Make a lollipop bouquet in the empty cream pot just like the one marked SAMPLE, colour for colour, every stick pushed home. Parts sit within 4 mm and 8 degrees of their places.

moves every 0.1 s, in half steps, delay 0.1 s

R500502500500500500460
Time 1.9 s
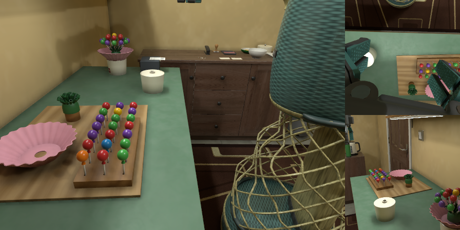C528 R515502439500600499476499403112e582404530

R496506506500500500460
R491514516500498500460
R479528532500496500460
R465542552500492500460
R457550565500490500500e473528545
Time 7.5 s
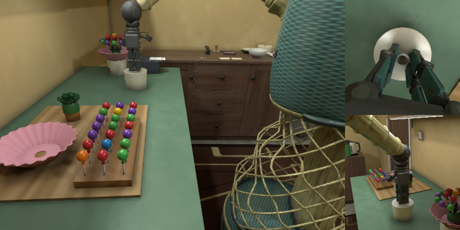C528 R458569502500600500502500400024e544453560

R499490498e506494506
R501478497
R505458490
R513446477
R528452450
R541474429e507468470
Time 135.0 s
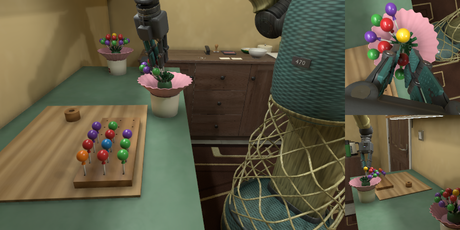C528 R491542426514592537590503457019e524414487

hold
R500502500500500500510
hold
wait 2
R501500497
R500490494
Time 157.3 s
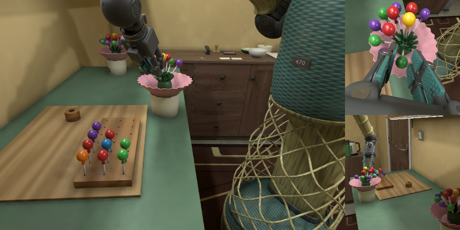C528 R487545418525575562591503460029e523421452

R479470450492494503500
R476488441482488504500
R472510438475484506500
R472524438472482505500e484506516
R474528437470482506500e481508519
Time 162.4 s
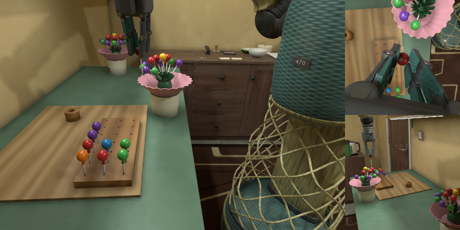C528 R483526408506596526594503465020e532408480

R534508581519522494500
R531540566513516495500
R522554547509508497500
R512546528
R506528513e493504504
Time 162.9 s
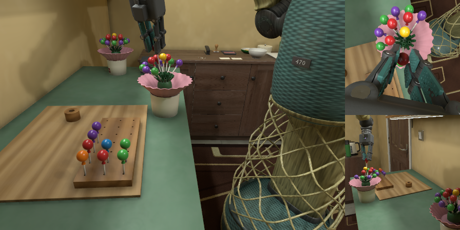C528 R489533424514593535589504454020e534407481

R504512505
hold
hold
R501502497
hold
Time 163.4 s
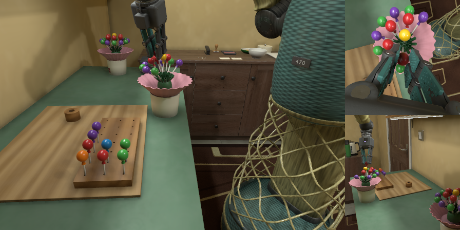C528 R490535425514593535589504454020e533407482

hold
hold
R501502497
hold
hold
hold
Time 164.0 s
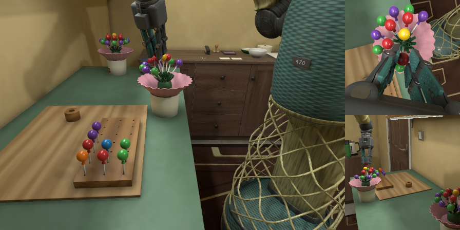C528 R490535424514593535589504454020e533407481

R500504500499502498500
R501508502497502499500
R501512502497502499500
R503512501
R503512501
R503512501
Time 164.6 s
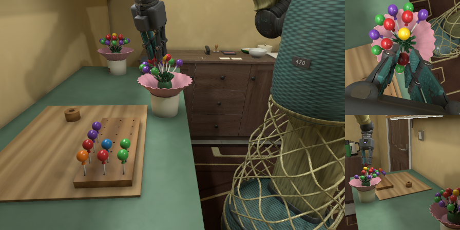C528 R490537425515593533588503453020e532408482

R503512503
R504512505
R503512503
R503514503
R503514503
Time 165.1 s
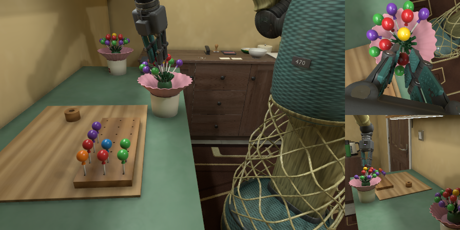C528 R491540426515593533588503453020e531409481

R503512503
R503510501
R503508501
R501508502
R500502500
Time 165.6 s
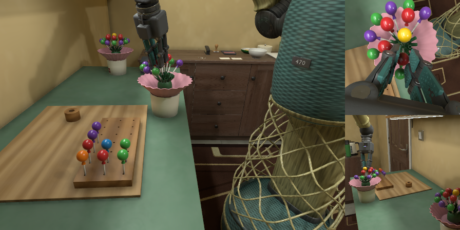C528 R491542426515593533588502453020e530409481

hold
hold
hold
hold
hold
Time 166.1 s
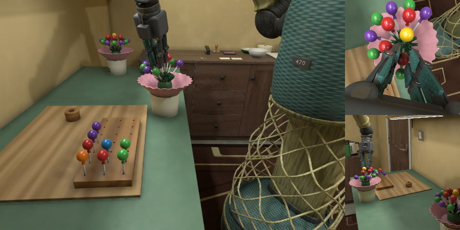C528 R491542426515593534588503453020e531409481

R500502500500500500510
R500502500500500500509
hold
hold
R499494496
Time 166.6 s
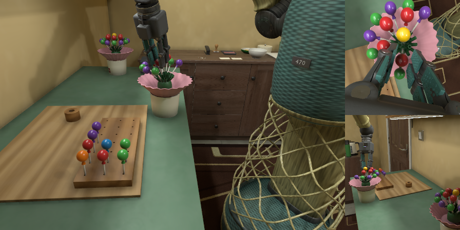C528 R491542426515593533588503453029e530409481

R497482492
R492470484498498501500
R485460474498496501500
R473472458494492502500
R460502444489484504500
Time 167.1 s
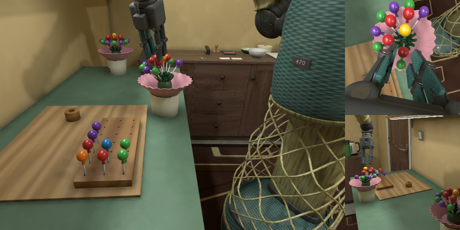C528 R487534420513594532590502456029e532408481

R450530433485478505500e463528483
R445544426483476506500e456536481
R444546422479474507500e455538479
R444546422480474509500e457538481
R442546423480474509500
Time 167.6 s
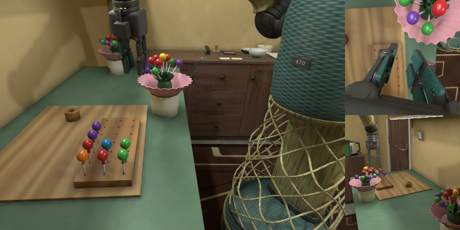C528 R473544401502598518597502477029e520419474

R442548423479474507500
R441548421477474508500
R442548423478474510500
R448548429480476509500
R456552439483480506500
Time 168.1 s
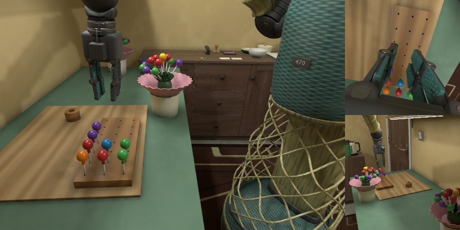C528 R457556380494600500600506500029e507433467

R469550458487486505500e466544493
R485544480493492504500
R496528495
R502512499
hold
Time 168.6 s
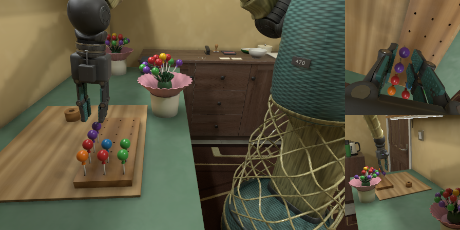C528 R453565374492599494599509506029e502440464

hold
hold
hold
R502510499
R501518502
R501526502
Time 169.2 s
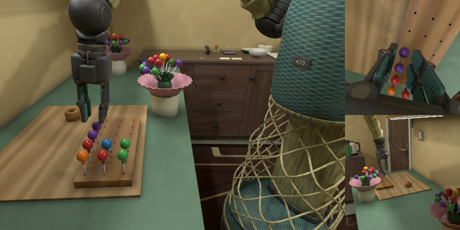C528 R453566374491599494599509506029e502440464

R501526502
R500524500
R500520500
hold
hold
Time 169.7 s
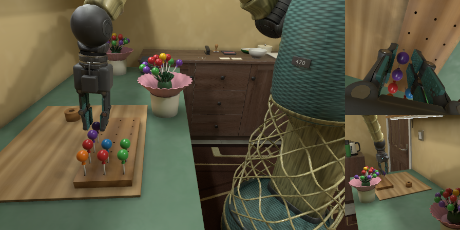C528 R452572374492599494599509506029e501443462

R502500499500500500483
hold
hold
hold
R500500500
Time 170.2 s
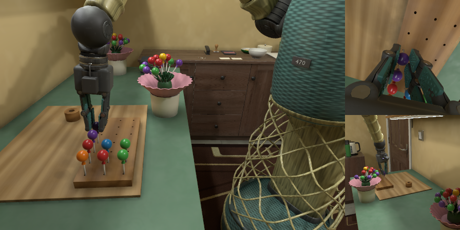C528 R453572374492599494599509506020e501443462

R500488500
R503472501
R508450506502500499500
R517436513506500500500e525460523
R537438528517500501500
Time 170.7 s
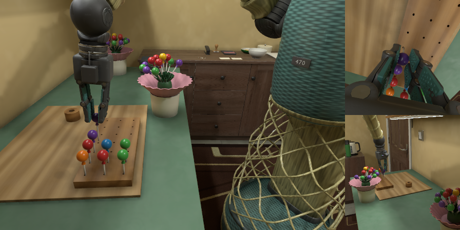C528 R454561376491600495599509506019e504437466

R558450541528498501500
R571458548536498500500
R576462550538498500500e563446468
R576466550539498502500e562450466
R575466553540500501500e562454466
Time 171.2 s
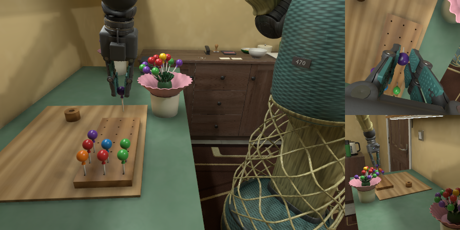C528 R473549389490597524599508511019e520422460

R575464553540500499500
R576464550540498499500
R577464552539498502500
R574466551539500502500
R562480551532500500500e547478476
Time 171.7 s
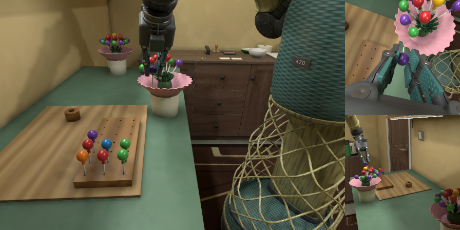C528 R493539403488582555599505514019e538412450

R546498548525500500500e527488487
R522514539515500499500e513496494
R507522527
R502516512
R499508504502500499500
